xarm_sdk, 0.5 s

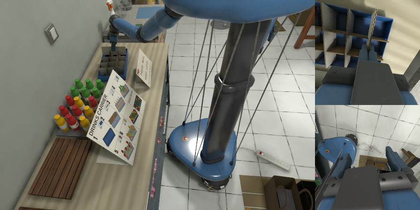R 321 -495 905, 0 0 -100, 0 -100 0, 94. L 617 541 903, 6 28 -96, 97 -22 0, 7. Base. Camera -736 491 1761, 64 -11 -76, -25 -96 -7
right.set_servo_cartesian([320.8, -494.7, 904.8, 179.9, 0.1, 0.0])
right.set_gripper_position(850)
left.set_servo_cartesian([616.8, 540.8, 903.2, 179.9, -16.6, 77.0])
left.set_gripper_position(59)
base.move(0.0, 0.0, 0.0)

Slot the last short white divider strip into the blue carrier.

right.set_servo_cartesian([320.8, -494.7, 904.6, 180.0, 0.1, 0.0])
left.set_servo_cartesian([617.1, 543.4, 889.0, 180.2, -13.7, 76.9])
left.set_gripper_position(0)
base.move(-0.1, 0.1, 0.0)
